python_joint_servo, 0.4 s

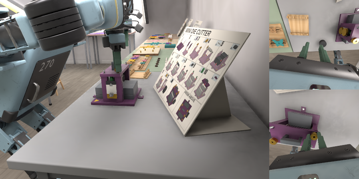R joints 130 29 -82 117 101 -97 -115, 414 -84 143, 1 1 -100, 41 -91 0, 22. L joints 136 56 -78 131 111 -102 -119, 370 228 187, 0 1 -100, -28 -96 -1, 34. Torso joints 332. Base. Camera 607 -793 311, -18 93 -33, 98 17 -4
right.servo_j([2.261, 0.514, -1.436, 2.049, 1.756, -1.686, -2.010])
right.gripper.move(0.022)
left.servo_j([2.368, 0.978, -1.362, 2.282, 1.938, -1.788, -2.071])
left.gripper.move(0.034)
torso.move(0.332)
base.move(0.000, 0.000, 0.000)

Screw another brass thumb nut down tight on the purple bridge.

right.servo_j([2.324, 0.519, -1.511, 2.049, 1.785, -1.632, -1.068])
right.gripper.move(0.013)
left.servo_j([2.364, 0.976, -1.365, 2.282, 1.933, -1.785, -2.071])
torso.move(0.334)
